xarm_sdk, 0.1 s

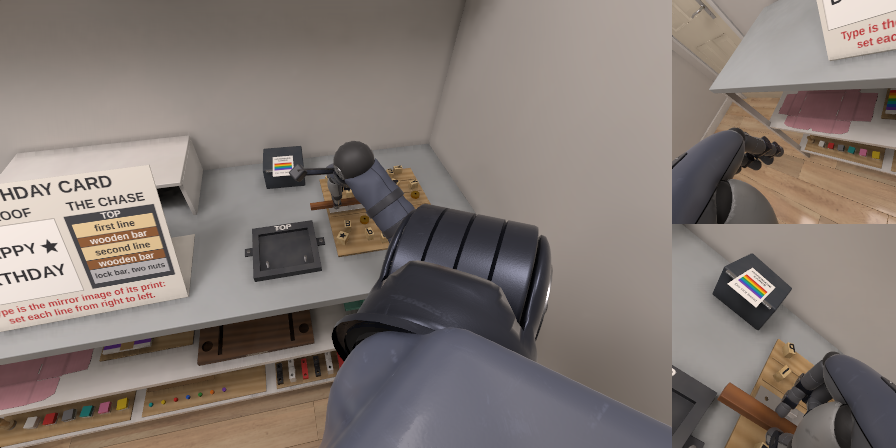R 368 -556 111, 0 -1 -100, 64 -77 0, 3, tips 15 35 124, 16 61 125, 7 45 62, -10 43 56, -22 42 50. L 611 227 99, 0 0 -100, -100 0 0, 96, tips 15 12 123, 21 -106 124, 4 -106 125, -13 -107 122, -28 -104 102. Base. Head -60 48. Camera 89 -68 654, 33 -58 -75, -87 -50 0
right.set_servo_cartesian([367.5, -556.1, 111.2, 179.7, 0.2, 39.6])
right.set_gripper_position(28)
right.move_thumb(15.2, 34.7, 123.9)
right.move_index(15.6, 60.8, 125.0)
right.move_middle(6.6, 45.1, 62.3)
right.move_ring(-10.0, 43.0, 55.9)
right.move_little(-22.0, 42.0, 50.5)
left.set_servo_cartesian([611.0, 227.5, 99.4, 180.0, 0.1, -90.0])
left.set_gripper_position(850)
left.move_thumb(15.0, 12.0, 123.1)
left.move_index(21.1, -105.6, 124.2)
left.move_middle(4.0, -106.2, 125.3)
left.move_ring(-12.6, -106.9, 121.5)
left.move_little(-28.2, -104.4, 102.2)
base.move(0.0, 0.0, 0.0)
head.move(-60.3, 48.3)

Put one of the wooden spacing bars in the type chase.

right.set_servo_cartesian([401.6, -518.5, 104.6, 179.8, -0.2, 39.8])
right.set_gripper_position(0)
right.move_thumb(16.0, 44.6, 120.8)
right.move_index(17.3, 50.4, 121.9)
right.move_middle(6.5, 45.1, 62.2)
right.move_ring(-10.3, 42.4, 56.2)
right.move_little(-21.6, 42.0, 50.4)
left.set_servo_cartesian([610.9, 227.5, 99.3, 180.0, 0.0, -90.0])
head.move(-60.2, 48.3)
